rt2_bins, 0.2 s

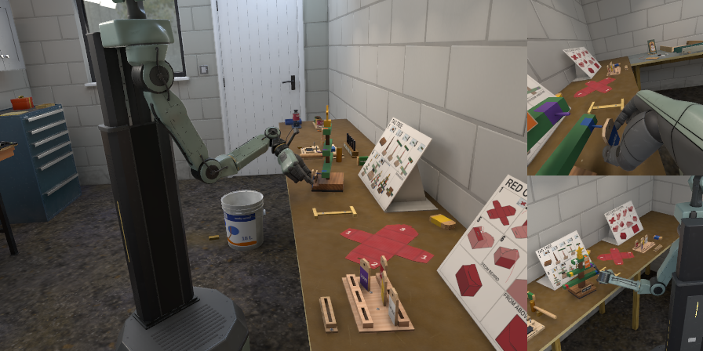R 351 491 77, 59 41 -70, 56 -83 -1, 21, tips 20 28 148, 20 83 150, 8 54 76, -13 52 68. Base. Camera 1334 -640 601, -71 63 -32, 68 73 -6

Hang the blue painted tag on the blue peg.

0 133 131 128 128 128 128 242 128 128 128 128 128 128 128 128 128 128 128 128 128 128 128
